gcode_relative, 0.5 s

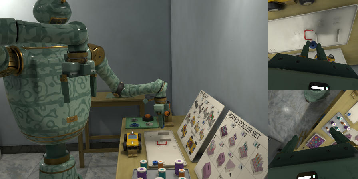R 387 -138 386, 0 0 -100, 0 100 0, 110. L 312 476 110, 3 2 -100, -31 95 1, 25. Base. Camera 1130 -748 569, -62 76 -17, 78 63 -4

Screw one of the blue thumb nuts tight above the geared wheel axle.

T2 G91 G1 X-89.4 Y-54.9 Z0.8 A-1.0 B0.0 C50.0 S16.8
